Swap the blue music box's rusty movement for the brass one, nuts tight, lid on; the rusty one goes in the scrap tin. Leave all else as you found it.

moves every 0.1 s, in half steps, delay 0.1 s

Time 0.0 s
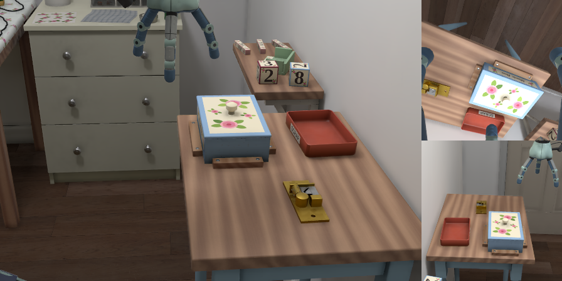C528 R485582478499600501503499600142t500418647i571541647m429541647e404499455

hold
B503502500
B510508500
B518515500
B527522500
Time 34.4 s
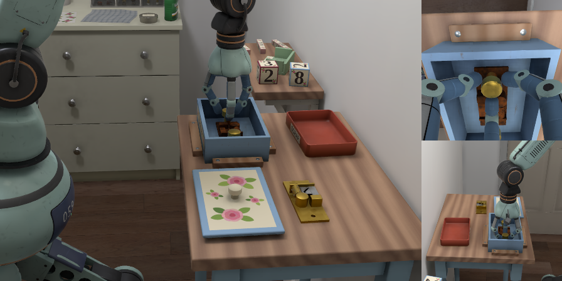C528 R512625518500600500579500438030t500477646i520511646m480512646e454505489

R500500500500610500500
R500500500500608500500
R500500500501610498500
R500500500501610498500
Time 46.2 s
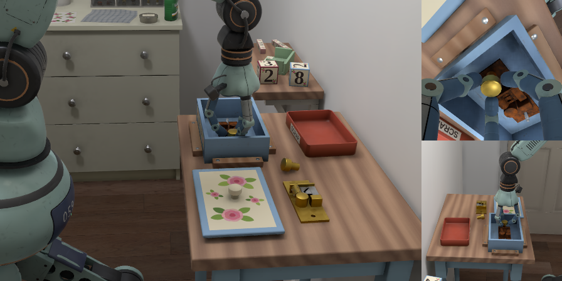C528 R515626494500600500474500597030t500477645i520511646m480512646e452504483

R500500500501610498500
R500500500501610498500
R500500500502610501500t500504500i496498500m504498500
R500502500502610501500i496498500
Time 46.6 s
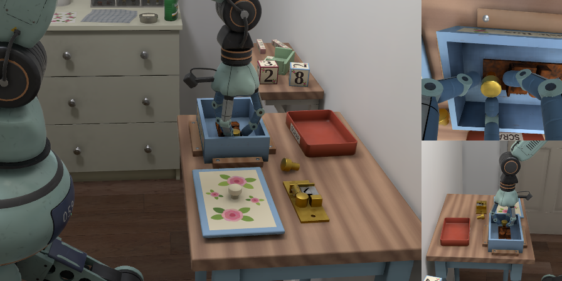C528 R514626494500600500554500584032t500476646i521512646m479512646e452504483

R500502500500602500500m504498500
R500500500500564500500t500504500i496498500m504498500
R500500500500522500500i496498500m500499500
Rt500499500m499499500
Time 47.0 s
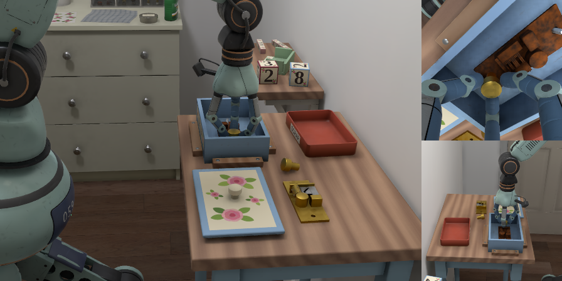C528 R515626494500600500592500539024t500480646i517510646m483511647e452504483

Rt500505498i494496497m507494496
R500500500500492500500t500514493i484490490m519488489
R500500500500454500500t500518491i479488486m524486485
R500498500500412500500m522487486
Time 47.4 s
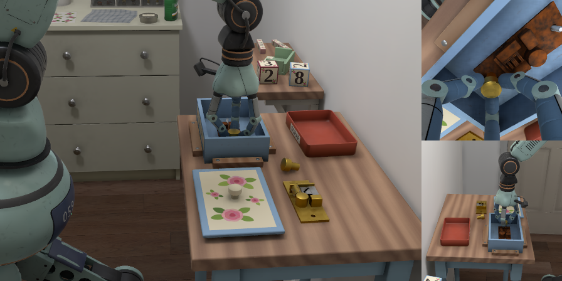C528 R515626494500600500589500545020t500482646i515509646m484510646e452504483

R500498500500394500500m522487486
R500498500500390500500t500519490i477487485m524486484
R500498500500388500500t500521489i475486483m527484482
R500498500500388500500t500522488i474486482m528484481
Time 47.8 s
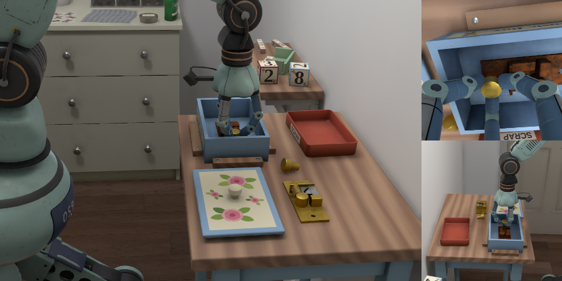C528 R515626494500600500541500591019t500482646i515508645m485510646e452504482

R500498500500390500500m527484481
R500498500500388500500
R500498500498388499500
R502498501497390500500t500516492i480489488m521488487
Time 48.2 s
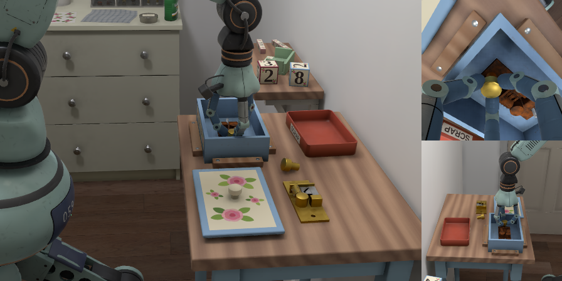C528 R514626494500600501450499587019t500482646i515508645m485510646e452504482

R500498503499388502500t500506498i493496497m508495497
R499498502500396500500t500499500i501500500m499500500
R499498502500436500500t500497500i502502500m497501500
R499500502500482500500t500497499i502502499m496502499
